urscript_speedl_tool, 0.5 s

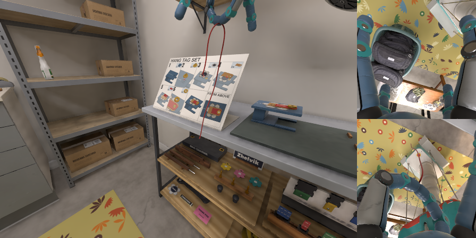R 81 -74 290, 0 100 0, 42 0 -91, 0, tips 0 -5 111, 86 0 116, 0 5 111, -87 0 116. L -363 -79 22, 0 100 0, 90 0 43, 126, tips 0 73 123, 73 0 123, 0 -73 123, -73 0 123. Base. Head -25 23. Camera 1043, 0 39 92, 100 0 0

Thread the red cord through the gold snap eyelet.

speedl(in_tool([0.002, 0.001, 0.000, 0.00, 0.00, 0.02]), a=5) # right
rq_move(255) # right
set_thumb([0.000, 0.000, 0.000]) # right
set_index([0.000, 0.000, 0.000]) # right
set_middle([0.000, 0.000, 0.000]) # right
set_ring([0.000, 0.000, 0.000]) # right
speedl(in_tool([0.001, 0.003, 0.000, 0.00, 0.00, 0.02]), a=5) # left
rq_move(0) # left
set_thumb([0.000, 0.000, 0.000]) # left
set_index([0.000, 0.000, 0.000]) # left
set_middle([0.000, 0.000, 0.000]) # left
set_ring([0.000, 0.000, 0.000]) # left
set_base([0.102, 0.010, -0.557])
set_head([0.00, 0.00])
